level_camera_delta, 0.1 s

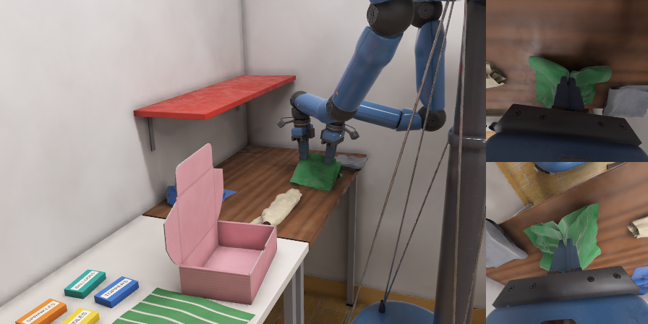R 304 550 1677, -14 98 10, -59 0 -81, 3. L 218 550 1742, 6 100 -4, 59 0 81, 4. Base. Camera 642, -1 31 95, 100 5 0

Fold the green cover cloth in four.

R500481500500498500497 L498481498500498499496
